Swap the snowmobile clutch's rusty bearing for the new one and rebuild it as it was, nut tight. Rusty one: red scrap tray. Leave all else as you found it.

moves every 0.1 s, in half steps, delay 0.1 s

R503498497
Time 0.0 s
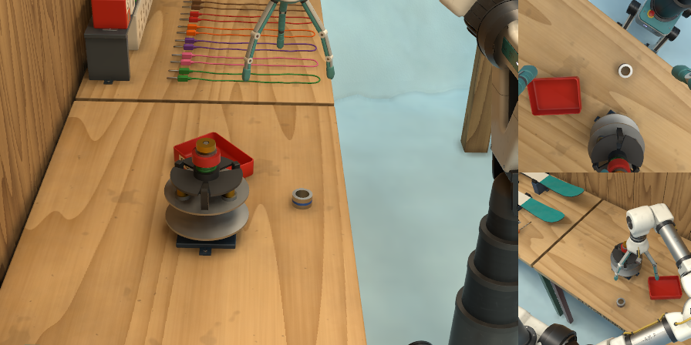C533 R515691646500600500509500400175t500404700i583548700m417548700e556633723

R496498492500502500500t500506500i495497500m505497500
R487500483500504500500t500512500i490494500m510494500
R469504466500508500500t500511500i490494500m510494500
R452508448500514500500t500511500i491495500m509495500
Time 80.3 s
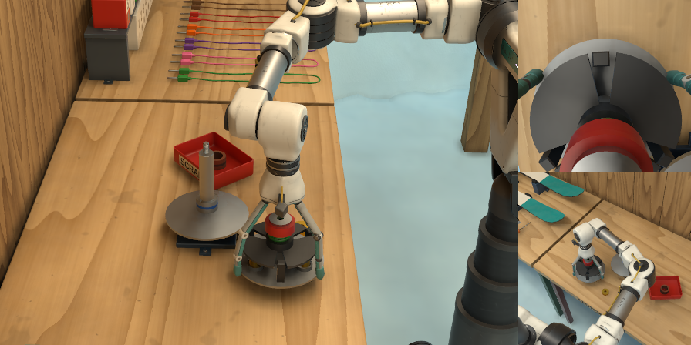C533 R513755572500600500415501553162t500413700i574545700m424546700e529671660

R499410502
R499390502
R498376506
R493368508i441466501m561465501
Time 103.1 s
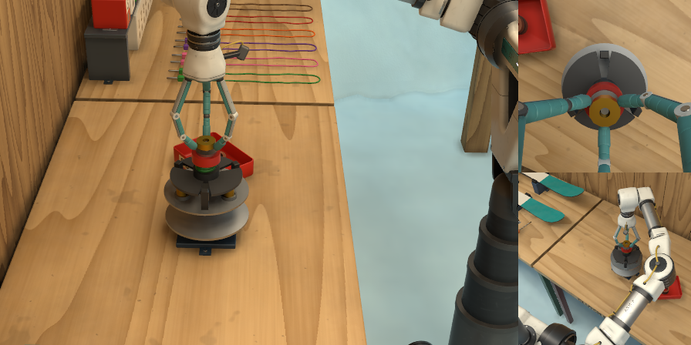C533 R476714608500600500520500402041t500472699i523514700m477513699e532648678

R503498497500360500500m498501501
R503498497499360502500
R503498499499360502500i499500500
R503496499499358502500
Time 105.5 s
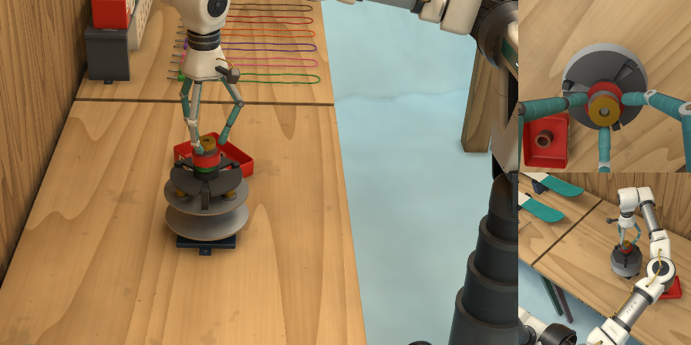C533 R476714608500600500407500463046t500470700i525515700m474515700e531654678

hold
hold
hold
hold
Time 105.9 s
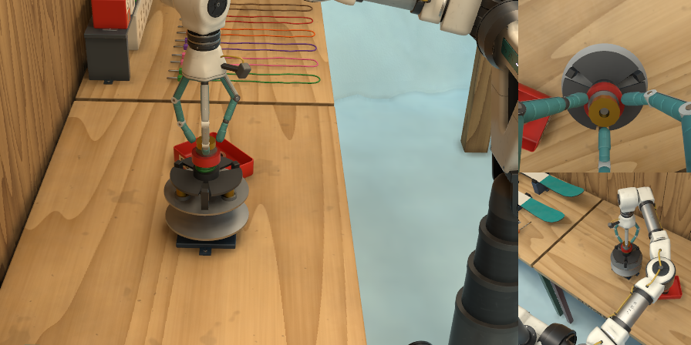C533 R477714608500600500416500445046t500470700i525515700m474515700e531654677

R503496499500506500500t500504500i498498500m503499500
R503496499500514500500t500506500i496497500m505497500
R503498499500534500500t500506500i496497500m505497500
R503498499500556500500t500506500i495497500m505497500
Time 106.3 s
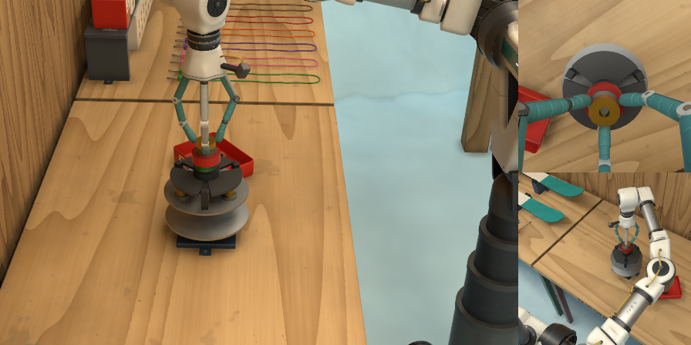C533 R477714608500600500412500452036t500476700i522512700m479512700e531654677

R503498499500586500500i495498500m504498500
R503498499500612500500t500514495i483491494m517490494
R503498497502630501500t500527489i468482485m532480485
R503498497502638501500t500528489i467481485m532478484
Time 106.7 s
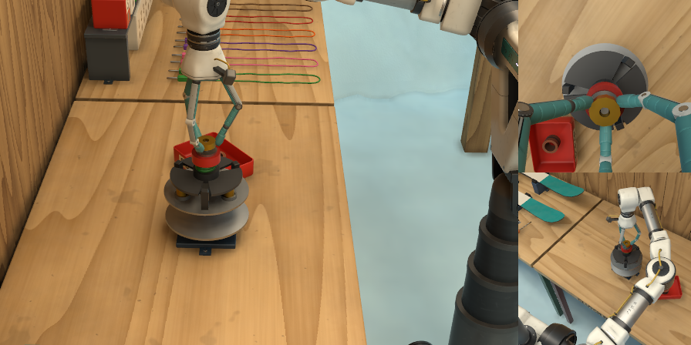C533 R477714608500600500400500508030t500479699i519511699m483512699e531654678

R503496497500640500500t500525491i469483487m529479486
R503496499499640502500t500527490i468481485m531477484
R503496499500640500500
R503496499500642500500
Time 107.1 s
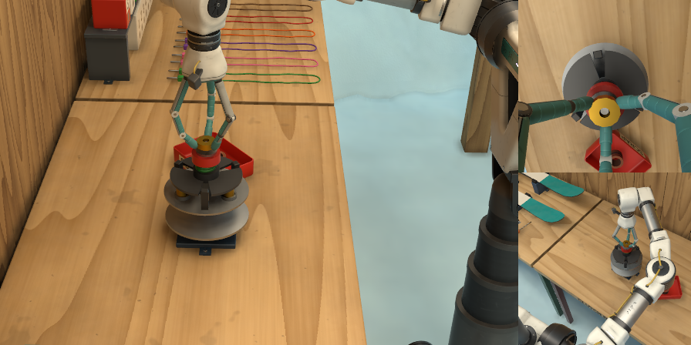C533 R477714608500600500438500578029t500479699i518511699m483512699e531654678

R503496499500642500500
R503496499500642500500
R503496499500640500500i467480485m531476484e502492501
R503496499500640500500
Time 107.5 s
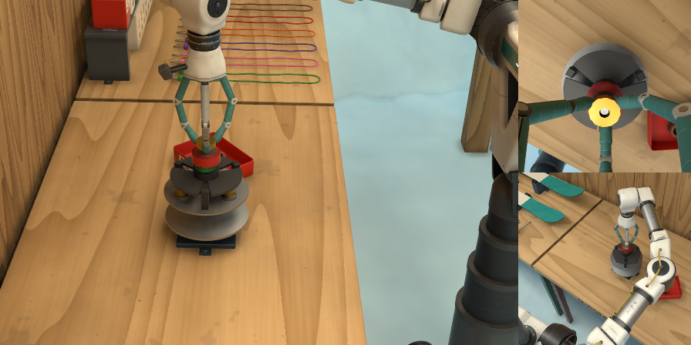C533 R477714608500600500515500599029t500479699i518511699m483512699e531653678

R503496499502640501500m531475484
R503496499500640500500i468480485
R501496496500640500500
R503496499500640500500
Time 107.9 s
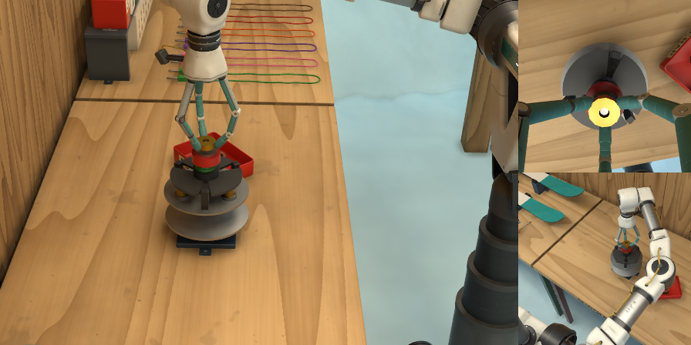C533 R477714608500600500583500556029t500479699i518511699m482511699e532652678

R503496499500642500500
R503496499500642500500
R503496499500640500500
R501496498500640500500
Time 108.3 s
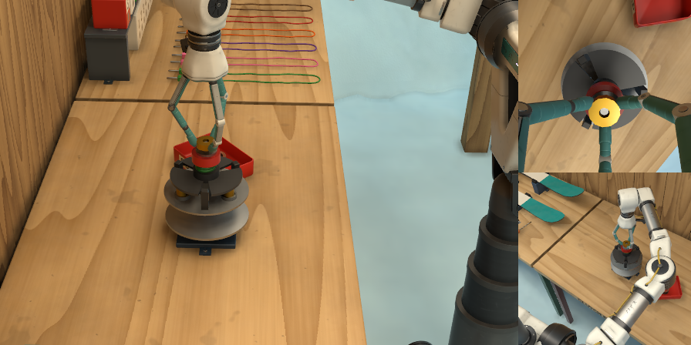C533 R477714608500600499597500478029t500479699i518511699m482511699e532651678

R501496498502640501500
R503496499502640501500e502490494
R503496499500640500500t500528489i468479484m531474483
R503496499500642500500
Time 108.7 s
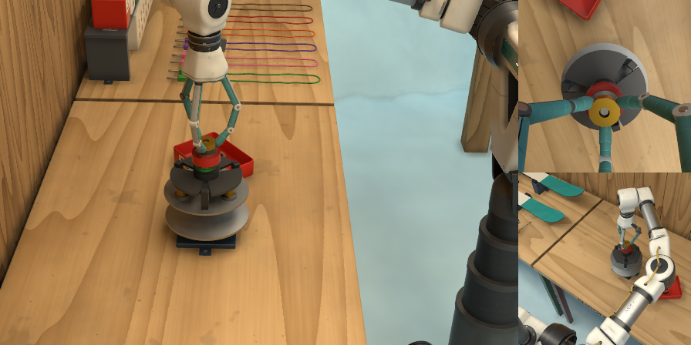C533 R477714608500600500550500414029t500479699i518511699m482511699e532649678

R503496499500642500500
R503496499500638500500t500531488i465477482m534473481
R503496499500618500500t500532488i463476481m536472480
R502496501500592500500t500533487i463476480m536471479
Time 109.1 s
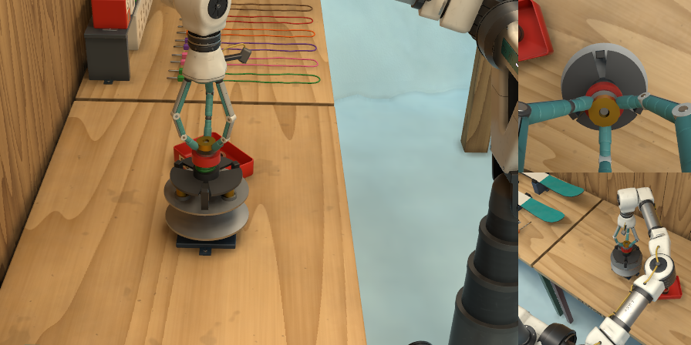C533 R476714608500600500474500404029t500479699i518511699m482511699e532648678

R503496499500556500500
R503496499500528500500
hold
hold
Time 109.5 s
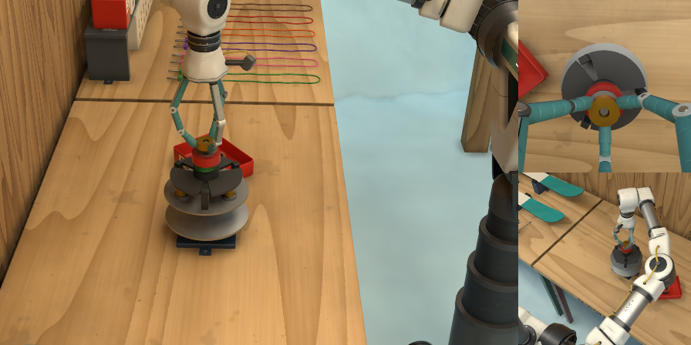C533 R476714608500600500451500413029t500479699i518511699m482511699e532648678

hold
R504496499500496500500t500525491i471481487m529478486
R504496499500490500500t500509498i490493497m510492497
R503496499500474500500t500499500i501500500m499500500
R503496499500454500500t500499500i501500500m499501500
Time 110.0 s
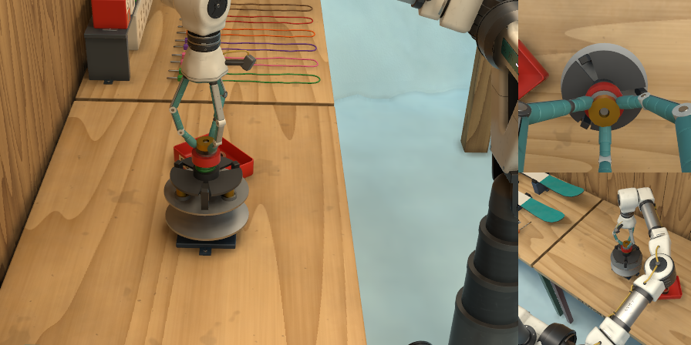C533 R476714608500600500453500411031t500478699i518512699m481511699e532648678

R503498499502420501500t500498500i501500500m499501500
R503498499502390501500t500498500i502500500m499501500
R503498499502370501500t500495500i504500500m495503500
R503498499500362500500t500495500i504501500e498508499
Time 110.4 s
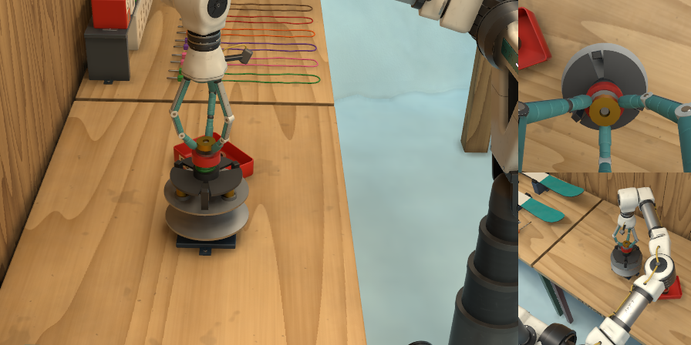C533 R476714608500600500500500400037t500475699i521513699m479512700e532649678

R503498497500360500500t500497500
R503498497500360500500
R503498497500360500500i501501500m499500500
R503498499500360500500
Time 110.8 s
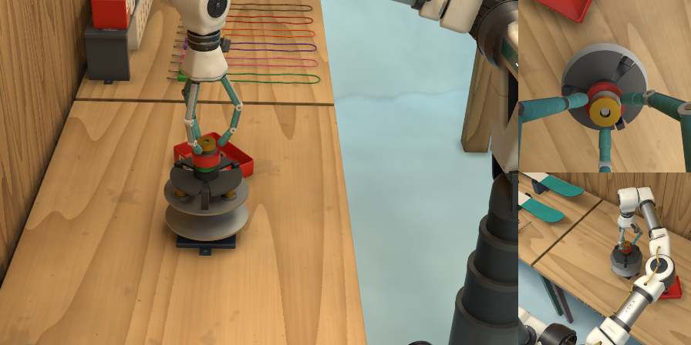C533 R476714608500600500573500431045t500471699i525514700m475515700e532650678

R503498499500358500500
R503498499500358500500
R503498499500358500500
R503498497499360502500
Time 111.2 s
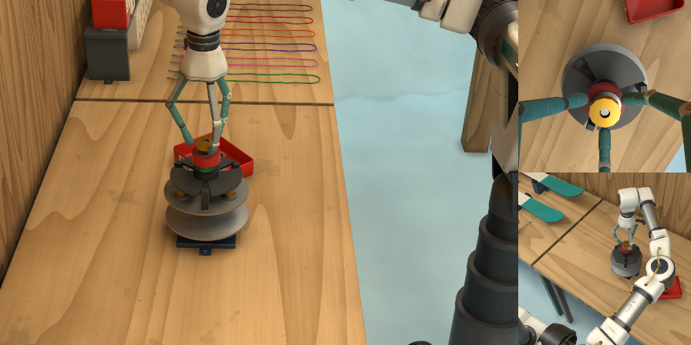C533 R476714608500600500600500507046t500471699i525515700m475515700e532651677

R503498497499360502500
R503498499499360502500
R503496499500360500500
R503496497500360500500
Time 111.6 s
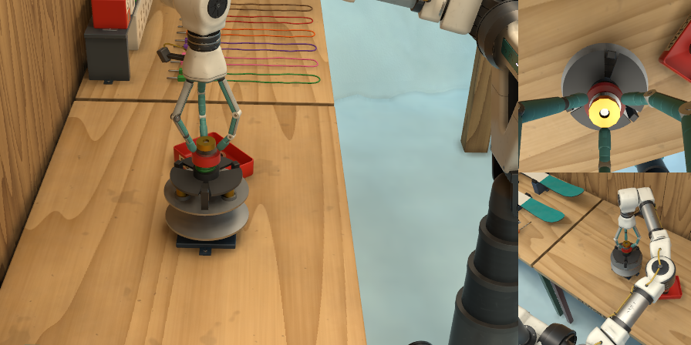C533 R476714608500600500563500578046t500471699i525515700m475515700e531653678

R503496497500358500500
R504498499500358500500e499502497
R503498499500358500500
R503498499500360500500
